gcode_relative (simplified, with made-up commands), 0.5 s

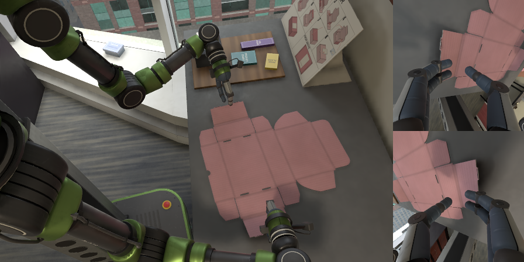R 524 -232 886, 6 45 -89, -11 -89 -45, 23, tips 0 -21 145, 12 20 146, -12 19 147. L 527 226 886, 6 -45 -89, 10 -89 45, 24, tips 0 21 145, 12 -20 147, -12 -20 146. Base. Camera 358 -465 1789, 2 55 -84, 97 -22 -11

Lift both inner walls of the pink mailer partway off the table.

T1 G91 G1 X-0.4 Y-11.0 Z-9.5 A0.1 B0.1 C0.5 S23.8
T2 G91 G1 X-0.2 Y11.1 Z-10.6 A-0.1 B0.0 C-0.5 S23.8
